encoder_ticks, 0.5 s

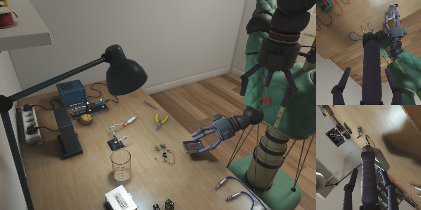R joints -21 44 71 50 55 -62 57, 620 -14 76, 83 -32 -46, -43 16 -89, 70. L joints -8 31 4 77 -21 72 15, 597 177 388, 0 0 -100, 0 -100 0, 102. Torso joints 260. Camera 1108 464 686, -44 -71 -55, -86 51 3
1806,2545,2852,2621,2674,1342,2698,70,1958,2397,2092,2928,1810,2868,2220,102,260

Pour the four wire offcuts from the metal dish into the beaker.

1895,2534,2696,2620,2670,1544,2441,57,1958,2397,2092,2928,1810,2868,2220,102,260
